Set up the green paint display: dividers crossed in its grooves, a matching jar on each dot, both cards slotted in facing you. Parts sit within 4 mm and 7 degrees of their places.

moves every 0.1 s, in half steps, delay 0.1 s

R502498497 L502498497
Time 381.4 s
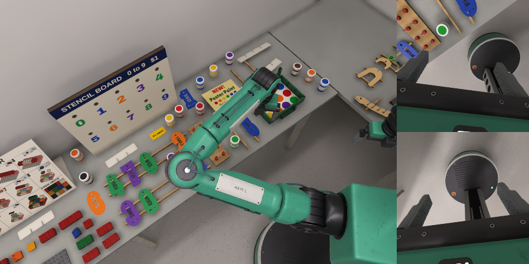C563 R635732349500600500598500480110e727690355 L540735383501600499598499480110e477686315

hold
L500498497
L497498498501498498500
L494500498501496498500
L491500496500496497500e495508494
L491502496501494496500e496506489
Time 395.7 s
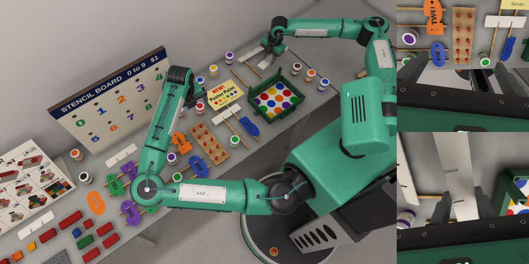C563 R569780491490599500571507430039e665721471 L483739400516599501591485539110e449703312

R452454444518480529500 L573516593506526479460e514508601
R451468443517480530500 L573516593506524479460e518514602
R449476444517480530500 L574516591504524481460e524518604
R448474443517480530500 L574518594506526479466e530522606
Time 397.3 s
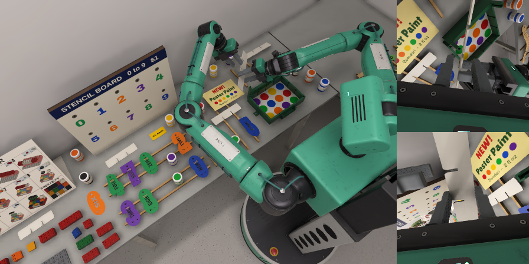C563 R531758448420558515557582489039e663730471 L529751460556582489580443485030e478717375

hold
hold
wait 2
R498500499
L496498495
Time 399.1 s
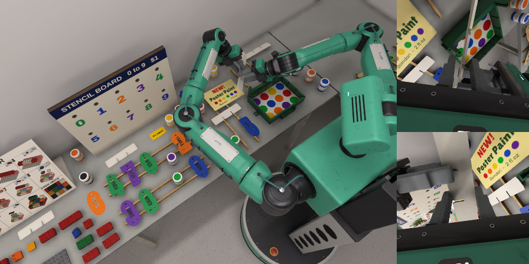C563 R531758449419557515556582489039e663730471 L533758458556582489581443485024e477721374

hold
hold
hold
R500498497502500501513
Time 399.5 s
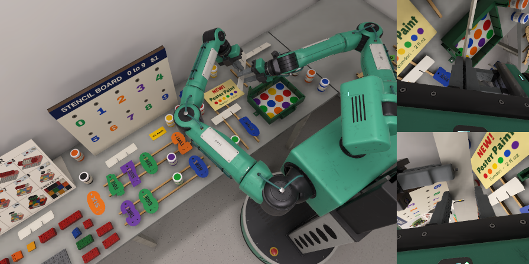C563 R531758449420558515556582489039e663730471 L533758458556582489581443485002e477721374

Re497492500
R501498496500500500500
hold
R504498498
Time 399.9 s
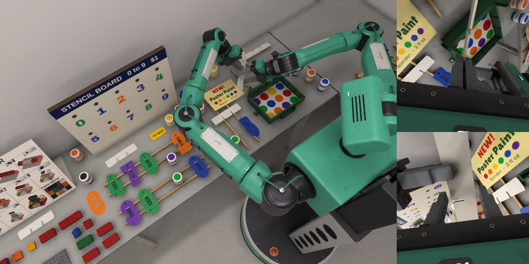C563 R531758448420557515556582489052e663729471 L533758458556582489581443485002e477721374

R521486496
R545474497502498497500
R572480514502492487500
R589496538504484478500 L504498495502502501500
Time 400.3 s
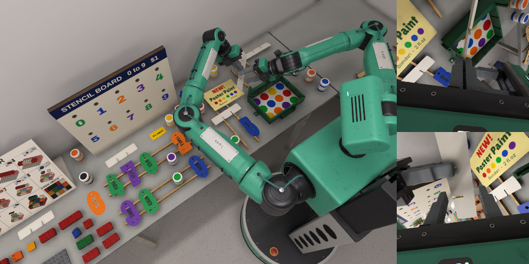C563 R538755448421559515558581491052e671724470 L533758458556582489581443485002e477721374

R593510553505480471500 L514502495504506505500
R593518560504480468500 L526504492508514509500
R591520562504478468500 L540504487512522514500
R593520563505478466500 L548506483515526516500
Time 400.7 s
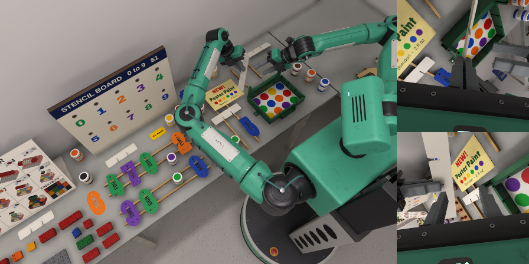C563 R557758460433574507574567502052e688718465 L537759457552585489582447477002e478720376

R591518562507478468500 L553508483514528518500e523476520
R591520562507478468500e535490484 L552508484516528519500e523474520
R593520563505478466500e524490488 L552506484516528519500
R593516563505480466500e520490490 L553506483517528518500
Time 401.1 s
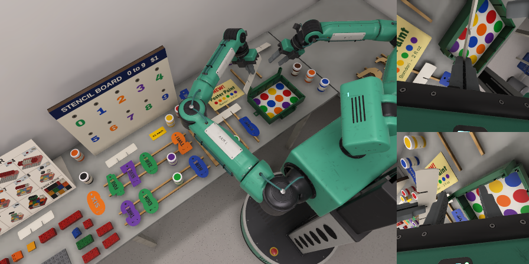C563 R577762474451587500586548518052e697716461 L548761454537592489581462455002e482715379

R591518562505480466500e516494492 L552508484516528519500
R593518563507478468500e509496494 L554506485516528519500
R596516565507478468500e505496496 L554506485516528519500
R595516564505480466500 L554506485517528518500
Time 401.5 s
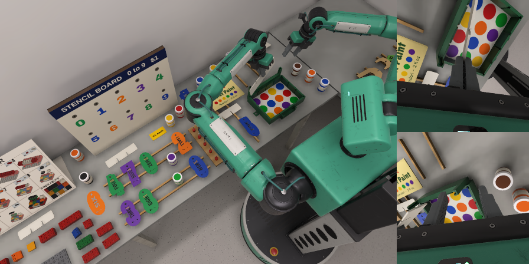C563 R597766488472596498591527533052e701716459 L560763451522597494574479436002e488711384

R592514564507480465500 L554516485517530518500
R587514561507480468500 L551530486514528518500
R565510547505484476500 L540556490512522514500
R543506530505490484500 L529576492510516510500
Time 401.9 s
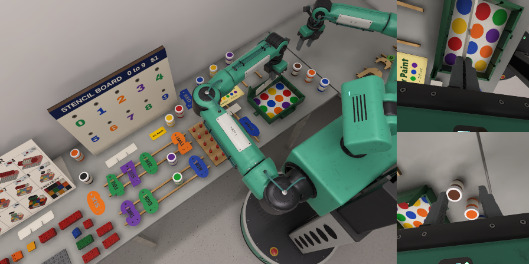C563 R616770501495600499588505546052e701715459 L571768449509600501561496421002e495710388

R519502512 L514568495
L504546495502502501500
R500498497501500498500 L500520497
hold
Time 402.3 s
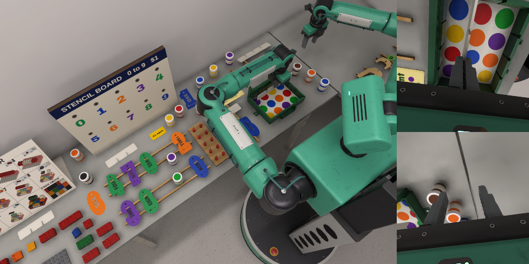C563 R620770504500600500587500549052e701715459 L573781448506600504556500417002e497716390

L500498497
hold
R497498498500502500500 L498500496
R484500501500508500500 L498508493498500499500
R472502504501516498500 L497516490e502506501
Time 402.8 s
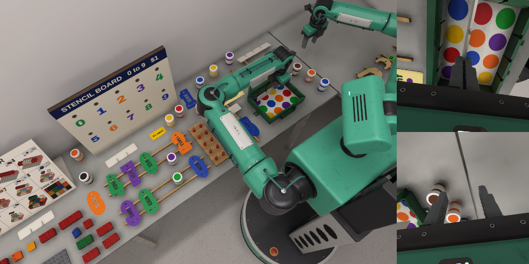C563 R619771504500600500588500548052e700715459 L573781448506600504556500417002e496717389

R455506506500526497500e452490524 L499520492
R444508508498534496500e442488527 L500518497
R438508509500538497500 L500512497
R441512508501538496497 L498508496
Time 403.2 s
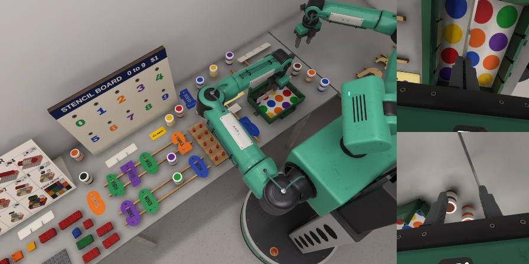C563 R611772506502600499595499533052e692714463 L573785447506600503556499417002e496717389

R441510508501538496500 L498502496499500502500
R440510507500538497500 L496504495
R438510509500538497500 L498508496498500503500
R438510509501536496500 L500516497495500506500
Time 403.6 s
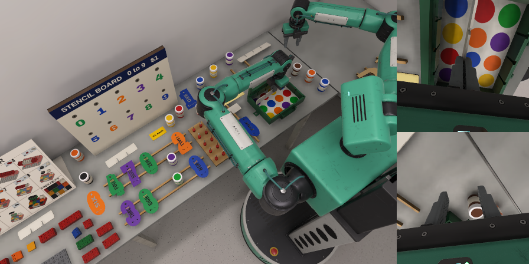C563 R598775508504600498600496505049e679714468 L573787447505600503556499417002e497718390

R438508509501536496500 L501534498494500508500
R438510509500538497500 L501548498495500506500
R438510509500538497500 L501542498
R441510508500536497500 L501526498
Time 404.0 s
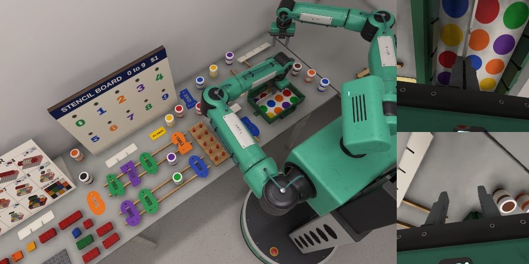C563 R584778511506600495596493474049e661716471 L573795447500600499556499417002e501722392

R440508507501536496500
R440508507501538496500 L500502497
R438510509500538497500
R440512510500538497500
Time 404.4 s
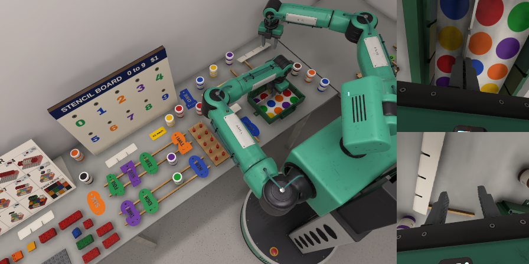C563 R571780513508599492585489449049e646717472 L573797448500600499556499417002e501723392

R440510510501536496500
R438508509501536496500
R440510507500536497500
R445510506501534498500
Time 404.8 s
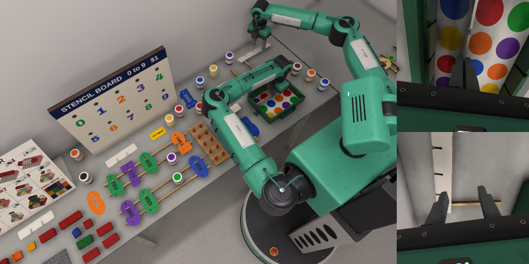C563 R558783515508599489568487428049e629720469 L573797448501600499556499417002e501723392

R458506506501526498500
R473502502501516498500
R488500499501508498500
R497498498
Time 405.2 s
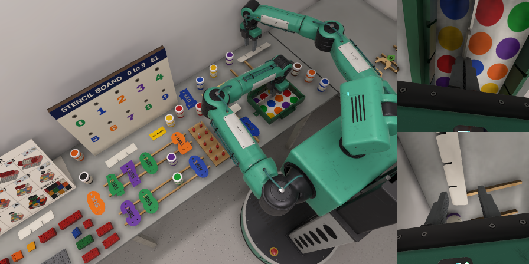C563 R550784517508599488554486417049e620722467 L573797448501600499556499417002e501723392

hold
hold
R497528500
R493558502502502501500
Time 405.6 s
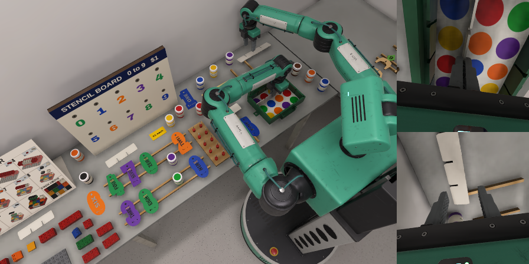C563 R550785517508599488554486417049e619722466 L573797448500600499556499417002e501723392

R496572499
R498562499
R501546496
R501530496
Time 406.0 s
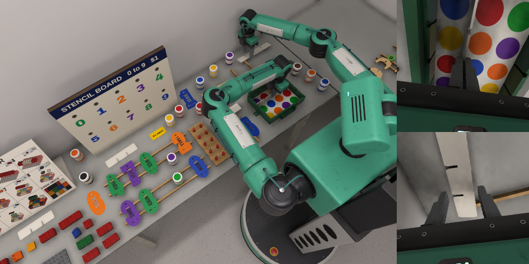C563 R549800518507599488553486417049e616730465 L573797448501600499556499417002e501723392

R501514498500500500500
R501508498
R502508497
L500502497
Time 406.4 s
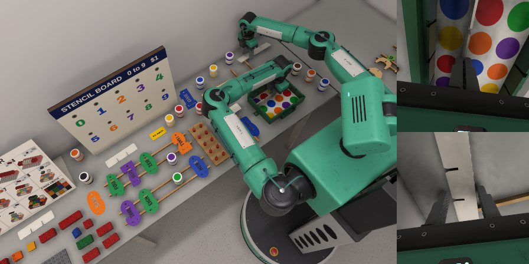C563 R549802518507599489553487417048e615731464 L573797447500600499556499417002e501723392

R502508497500500500487
hold
hold
hold
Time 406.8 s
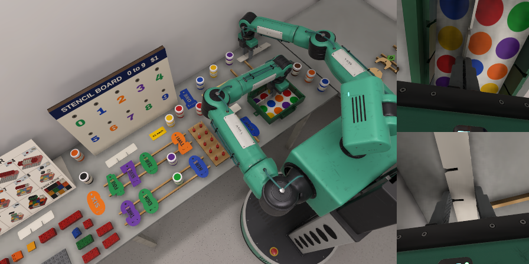C563 R549802518506599489554488416039e616731465 L573797447500600499556499417002e501723392

hold
R502506494497500498495
R502492494
R502468494
R501434496500500500500
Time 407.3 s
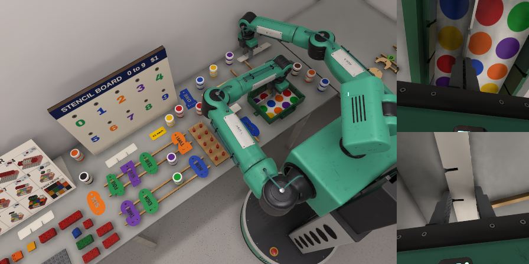C563 R549800518507599488553486417039e616730465 L573797447501600499556499417002e501723392

R505404494503498502500
R510400487506492509500e553442520
R517418478508484519500e584450526
R522444471511480526500
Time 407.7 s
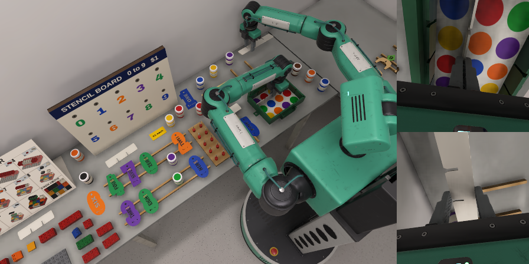C563 R551782516501600493559493420039e628719469 L573797447500600499556499417002e501723392

R524464468513478530500
R524474468513478530500 L500500497500500500514
R524480468512478527500
R523482467512478527500 L500498497
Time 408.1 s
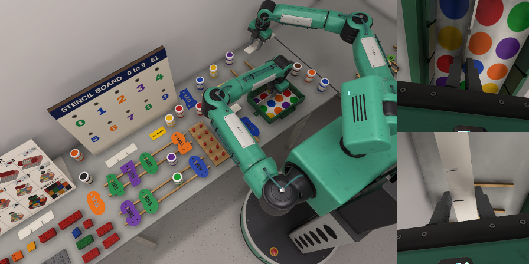C563 R555776510483599500569512429039e647717472 L573797447500600499556499417016e501723392

R524484465514478528500
R524482465514478528500 L500480497
R524480465514478528500 L500456497
R521482466512478527500 L494432505500494497500
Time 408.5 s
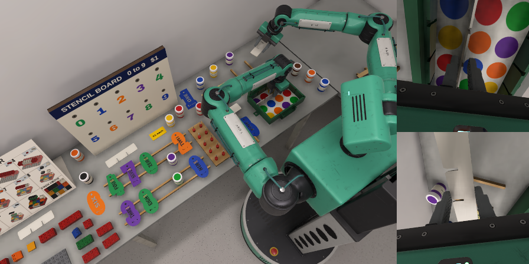C563 R561772503461592506575536445039e671719470 L574793447500600499556499417016e501721392

R522482464512478527500 L484414515496486492500e489462492
R524480465514478528500e572516481 L472416527492476487500e484472491
R524480465513478530500e571512476 L466436535492470484500e484492491
R524478465513478530500 L465456539492468481514e486502492
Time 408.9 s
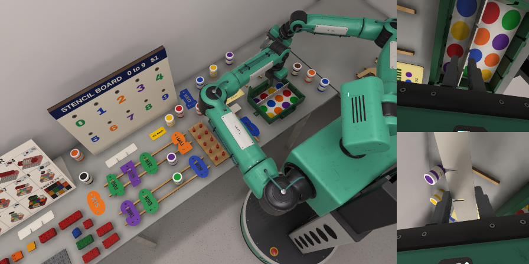C563 R566768496442581507573556462039e687722465 L569777453509600496568491427016e498715390

R525484464512478527500 L463470539492466481500
R524478465512478527500 L464468541492466481500
R523478462514478528500 L464470541492466481500
R525478464514478528500 L464470541492468481500
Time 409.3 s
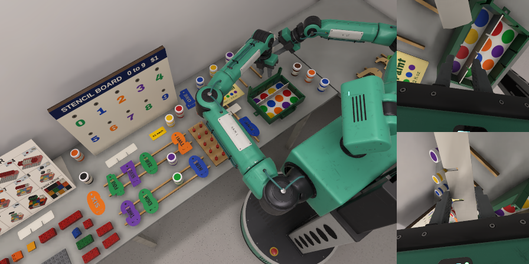C563 R571765489426567504565573479039e701726459 L561771462524597493581476447030e495717389

R526480462514478528500 L466468542492466481500
R526480462514478528500 L469468541492466481500
R523480462512478527500 L473468542492466481500
R521482468510480523500 L482468544492466481500
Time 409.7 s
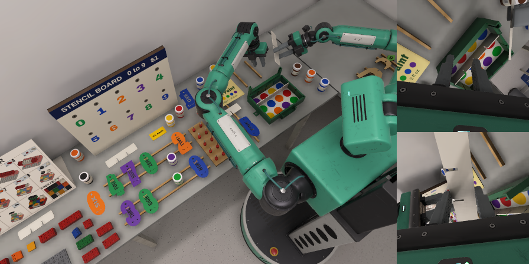C563 R577761482414551497551586496039e711729452 L555764472539592495587462470030e496719389

R515486476508486516500 L492466544492466481500e525494514
R508490486506492509500 L508464546492466481500
L524460548493466482500
L552464544493470482500
